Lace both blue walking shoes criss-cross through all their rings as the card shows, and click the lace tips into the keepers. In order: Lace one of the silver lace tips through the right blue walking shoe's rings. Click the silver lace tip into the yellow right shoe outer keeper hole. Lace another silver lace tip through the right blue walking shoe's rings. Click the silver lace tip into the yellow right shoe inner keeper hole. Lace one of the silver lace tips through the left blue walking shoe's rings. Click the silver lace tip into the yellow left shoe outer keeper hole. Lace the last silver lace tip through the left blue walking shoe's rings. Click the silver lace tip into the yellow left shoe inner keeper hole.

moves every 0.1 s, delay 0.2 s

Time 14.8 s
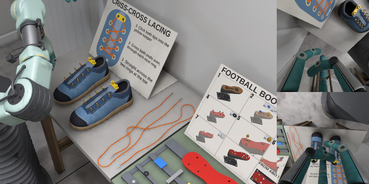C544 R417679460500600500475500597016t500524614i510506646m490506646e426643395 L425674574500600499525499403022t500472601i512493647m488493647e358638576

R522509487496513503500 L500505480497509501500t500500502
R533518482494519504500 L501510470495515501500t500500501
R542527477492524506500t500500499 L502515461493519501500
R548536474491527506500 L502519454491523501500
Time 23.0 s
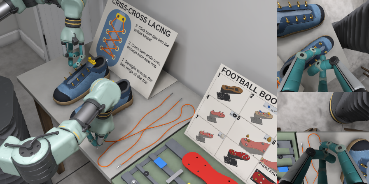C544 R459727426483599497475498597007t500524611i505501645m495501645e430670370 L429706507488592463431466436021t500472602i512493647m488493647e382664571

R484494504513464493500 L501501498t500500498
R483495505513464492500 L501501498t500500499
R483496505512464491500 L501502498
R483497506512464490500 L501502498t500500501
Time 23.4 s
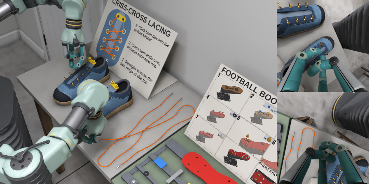C544 R454725428489599507437488577007t500524611i505501645m495501645e427671363 L430707506488592464431466436021t500472601i512493647m488493647e383665570

R483498507511464489500 L501502498
R483499507511465488500 L501502498t500500502
R483500507510465487500 L501502498
R483501507509465486500 L501502498
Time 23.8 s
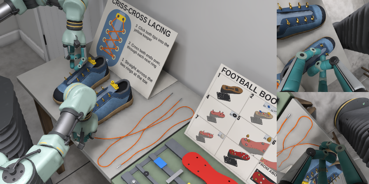C544 R450725430495599516413488547007t500524611i505501645m495501645e423673357 L431708505488592464431466436021t500472601i512493647m488493647e383665570

R483502508509465485500 L501502498t500500498
R483502508508465484500 L501503498
R483503508508465483500 L500503498
R483504508507466482500 L500503498
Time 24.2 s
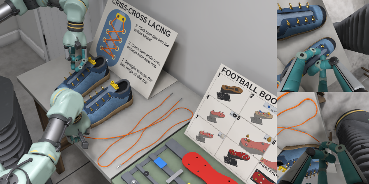C544 R445726433502596526400500508007t500524611i505501645m495501645e420676351 L432709505488592464431466436021t500472602i512493647m488493647e384666569

R482505509506466482500 L500503498t500500501
R480506511505467481500 L500503499
R476507516505470482500 L500503500t500500502
R472509521504474484500 L499503500
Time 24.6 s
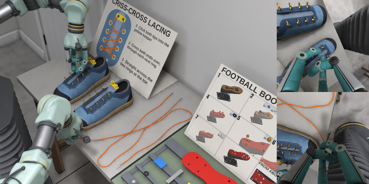C544 R439727436509592537409523465007t500524611i505501645m495501645e417678347 L432710504488592464431466436021t500472601i512493647m488493647e385667569

R467510529503481488500 L499503500
R464511537502487492500 L499503500
R462509545 L499503500t500500498
R463508551501497498500 L499503500
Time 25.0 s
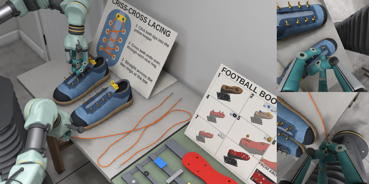C544 R432730442514589544426538444007t500524611i505501645m495501645e418681347 L432711504488592464431466436021t500472603i512493647m488493647e385667569

R465504554 L499502500
R466502556e531500573 L499502500
R465500555e525497579 Lt500500501
R463499554 L499501499
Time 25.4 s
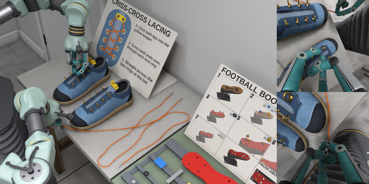C544 R420733458514588545432542440007t500524611i505501645m495501645e428683364 L432713504488592464431466436021t500472601i512493647m488493647e385668569

R460498552 L499502499t500500501
R458497550
R457496549 L499501500
R457496549 L499501500t500500499
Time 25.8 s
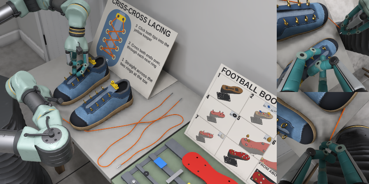C544 R407733479514588545431542440007t500524611i505501645m495501645e436682390 L432714503488592463431466436021t500472602i512493647m488493647e385668569

R459496547 L499501499t500500498
R464495544 L499501499t500500499
R475494530
R488493514 L500500499t500500501
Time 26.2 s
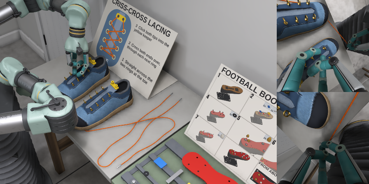C544 R393733495514588545431542440007t500524611i506500645m495501645e436681418 L433715504488592463431466436022t500472601i512493647m488493647e385669569

R507491492 L500500498t500500501
R523490476 L500501498t500500502
R537488469 Lt500500501
R545488471
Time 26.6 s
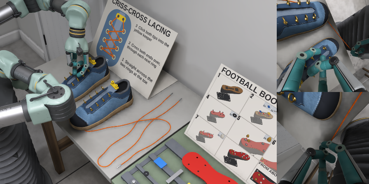C544 R390731501514588545432542440007t500524611i506500645m495501645e433679428 L433715504488592463431466437022t500472601i512493647m488493647e385669569

R549486481 L499500499
R550485492e502492457 Lt500500499
R546485501e500491472 L499500499t500500498
R541486506e500495482
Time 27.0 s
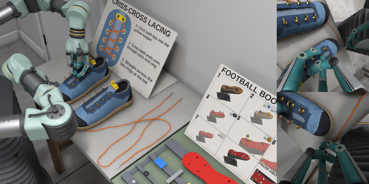C544 R405727491514588546431542440007t500524611i506500645m495500645e436679409 L433716503488592463431466436022t500472602i512493647m488493647e385670569

R533488507 L499499499
R527491507 Lt500500501
R520494506500500499500
R515496504 Lt500500502
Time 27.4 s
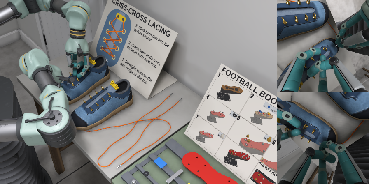C544 R419723493514588545431542440007t500524611i506500645m495500645e436676402 L433716503488592463431466436022t500472600i512493647m488493647e385670569

R510498502
R506499501
Lt500500498
hold
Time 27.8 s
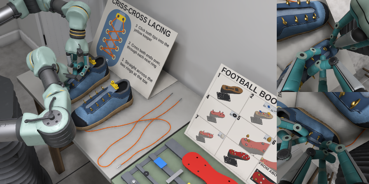C544 R424722494515588545432542440007t500524611i506500645m495500645e436676401 L433716503488592463431466436022t500472603i512493647m488493647e385670569

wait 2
R499497500500501499500 L498498500499500500500t500500501
R498495501501501498500 L496496500498500499500
R498493502501502496500 L493493501497500498500t500500502
R497491502502503494500 L490490502496500497500t500500501
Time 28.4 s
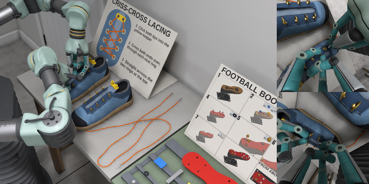C544 R425722494515588545432542440007t500524611i506500645m495500645e436676401 L433716503488592463431466437022t500472601i512493647m488493647e385670569

R497490502502504493500 L489488502495500497500
R497490502502504493500 L489488502494500497500
L491490501t500500499
R499496500 L493493501497500499500t500500498
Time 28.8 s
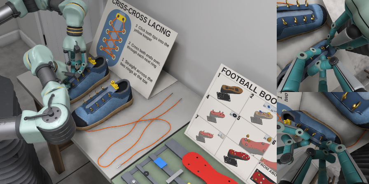C544 R425720495521586546432547443007t500524611i506500645m495500645e436673403 L430714504490591459430465438022t500472602i512493647m488493647e382671572

R499498499500500499500 L496495500
R499498499500500499500
Lt500500501
hold
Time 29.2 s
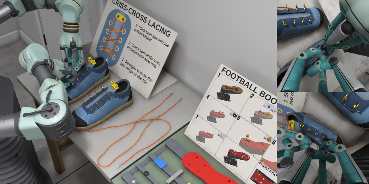C544 R425718496526585546433550445007t500524611i506500645m495500645e436671404 L428711505492589456429463439022t500472601i512493647m488493647e380671575

Lt500500502
hold
hold
L499499499500500499500t500500498
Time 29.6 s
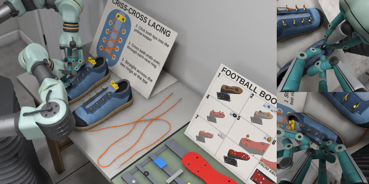C544 R424718496526585546433551445007t500524611i506500645m495500645e436671404 L428711505492589455429463440022t500472602i512493647m488493647e380671575

R500499499 L500499498
hold
L499499498500500500500
Lt500500501
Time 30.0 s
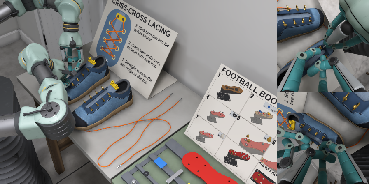C544 R425718496526585546433551445007t500524611i506500645m495500645e436671404 L428711505492589455429464440022t500472601i512493647m488493647e379671575

hold
Lt500500502
hold
L498500498
L496502494501500500500
L494505490502499500500t500500498
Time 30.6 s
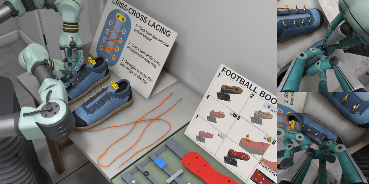C544 R425718496526585546433551445007t500524611i506500645m495500645e436671404 L428711504492589455429463440022t500472602i512493647m488493647e380672575

L492508486503499501500
L493510486
L495511488
L498509492t500500501
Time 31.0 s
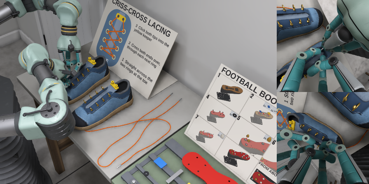C544 R425718496526585546433551445007t500524611i506500645m495500645e436671404 L427713502492590457430464439022t500472601i512493647m488493647e380672574

L498507495
L499504497
Lt500500501
hold
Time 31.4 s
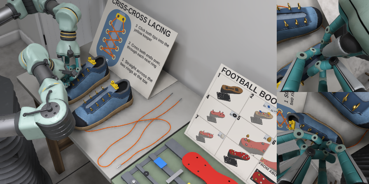C544 R425718496526585546433551445007t500524611i506500645m495500645e436671404 L426716499492590458430464438022t500472602i512493647m488493647e382674573

hold
Lt500500499
Lt500500498
Li491505497m508505497
Li490506496m509506496
Lt500500501
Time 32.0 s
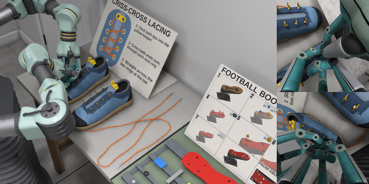C544 R425718496526585546433551445007t500524611i506500645m495500645e436671404 L426717499492590458430464438021t500472601i512493647m489493647e382674573

Rt500500502
Lt500500502i494505497m504502498
Lt500500501i491507494
Rt500500498 Li488509491
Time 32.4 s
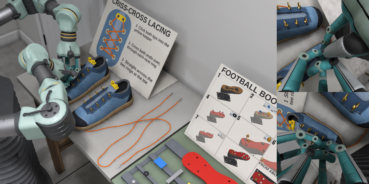C544 R424718496526585546433551445007t500524613i505501645m495501645e436671404 L426717499492590458430465438013t500471602i506496645m494497645e382674573

Lt500501498i487510490m506503497
Li486511489m510504495
Lm513504493
Li486510489m517503491
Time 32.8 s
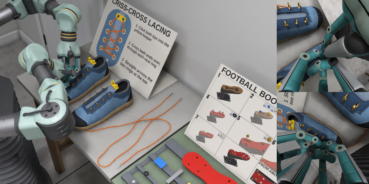C544 R424718496526585546433550445007t500524611i505501645m495501645e436671404 L426717499492590458430465438011t500472601i504498644m493498645e382674573

Lm518502489
Li485508489m519501489
hold
hold
